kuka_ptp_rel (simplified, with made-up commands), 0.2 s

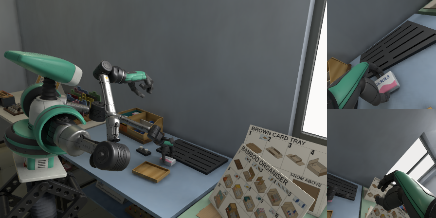R joints 79 73 -9 135 74 -98 46, 400 -268 1255, 50 0 -87, 87 1 50, 18, tips 15 30 124, 24 63 125, 7 63 125, -10 41 66, -21 39 59. L joints 84 -11 -95 42 43 -73 88, 634 -85 789, 0 0 -100, -92 -39 0, 45, tips 15 -16 125, 24 -75 125, 6 -76 125, -10 -41 57, -21 -40 52. Torso joints 217. Base. Camera -159 -1327 1605, 49 80 -33, 85 -52 1

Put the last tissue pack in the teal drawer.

R: PTP_REL {A1 0.06, A2 -0.05, A3 -0.08, A4 -0.01, A5 -0.04, A6 -0.03, A7 0.01}
R: GRIP(18.4)
L: PTP_REL {A1 1.03, A2 2.49, A3 0.65, A4 3.91, A5 0.21, A6 -1.33, A7 -0.18}
L: GRIP(30.1)
L: SET_ring({ring_x -1.0, ring_y -0.7, ring_z -0.4})
